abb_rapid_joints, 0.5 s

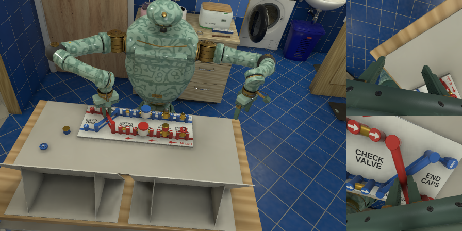R joints 107 57 -98 124 -121 104 2, 426 -233 81, 0 0 -100, 55 -84 0, 14. L joints 113 80 -86 112 145 -130 -55, 422 415 173, 0 1 -100, 71 -71 -1, 79. Torso joints 255. Base. Camera 1419 23 1045, -73 5 -68, -3 99 11
T_ROB_R: MoveAbsJ [107.3,56.5,-97.6,123.9,-121.5,103.8,1.6], vmax, fine, tool0;
T_ROB_R: g_MoveTo 14.5;
T_ROB_L: MoveAbsJ [113.0,79.8,-86.3,112.2,144.5,-130.1,-54.5], vmax, fine, tool0;
T_ROB_L: g_MoveTo 79.3;
Set_torso [254.6];
Set_base [0.0,0.0,0.0];

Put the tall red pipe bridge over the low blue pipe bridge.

T_ROB_R: MoveAbsJ [107.3,56.3,-97.7,123.3,-121.0,104.0,0.5], vmax, fine, tool0;
T_ROB_R: g_MoveTo 27.5;
T_ROB_L: MoveAbsJ [112.9,79.8,-86.3,112.2,144.4,-130.0,-54.6], vmax, fine, tool0;
Set_base [0.0,0.1,0.0];
